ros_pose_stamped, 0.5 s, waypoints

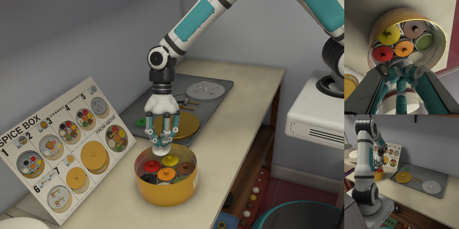R 481 385 145, -13 36 -92, -31 87 38, 5, tips 0 -8 146, 9 0 146, 6 9 146, -8 10 145, -11 -3 147. Base. Camera 1 960 708, 51 -68 -53, -83 -55 -9
pose: {position: {x: 0.4814, y: 0.3848, z: 0.1445}, orientation: {x: 0.167, y: -0.966, z: -0.193, w: 0.034}}
gripper: {position: 0.0054}
thumb: {thumb_x: 0.0000, thumb_y: -0.0079, thumb_z: 0.1455}
index: {index_x: 0.0092, index_y: 0.0001, index_z: 0.1464}
middle: {middle_x: 0.0063, middle_y: 0.0087, middle_z: 0.1459}
ring: {ring_x: -0.0085, ring_y: 0.0104, ring_z: 0.1451}
little: {little_x: -0.0108, little_y: -0.0030, little_z: 0.1474}
base: {forward: 0.0000, left: 0.0000, turn_left: 0.000}

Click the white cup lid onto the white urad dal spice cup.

pose: {position: {x: 0.4361, y: 0.4530, z: 0.1349}, orientation: {x: 0.206, y: -0.959, z: -0.193, w: 0.042}}
gripper: {position: 0.0000}
thumb: {thumb_x: 0.0000, thumb_y: -0.0021, thumb_z: 0.1423}
index: {index_x: -0.0027, index_y: 0.0006, index_z: 0.1398}
middle: {middle_x: 0.0009, middle_y: 0.0019, middle_z: 0.1406}
ring: {ring_x: -0.0084, ring_y: 0.0065, ring_z: 0.1431}
little: {little_x: 0.0052, little_y: -0.0010, little_z: 0.1383}
base: {forward: -0.0001, left: 0.0001, turn_left: 0.000}
